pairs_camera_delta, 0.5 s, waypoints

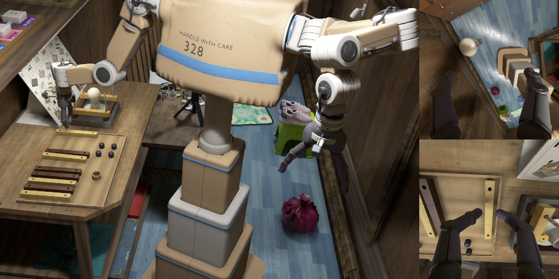R -582 -70 1839, -7 82 57, 3 -57 82, 24, tips 0 -21 146, 0 20 147. L 240 87 1032, -7 81 58, -91 -29 29, 126, tips 0 75 146, 0 -74 147. Base. Camera 1113, 7 -82 -57

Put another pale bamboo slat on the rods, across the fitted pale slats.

R: position x=-3 y=+32 z=+24 rotation rx=+0.1 ry=-0.3 rz=-0.4 grip=+1 index index_x=+0 index_y=+0 index_z=+0 | L: position x=+0 y=+0 z=+0 | base forward=+0 left=+0 turn_left=+0.0
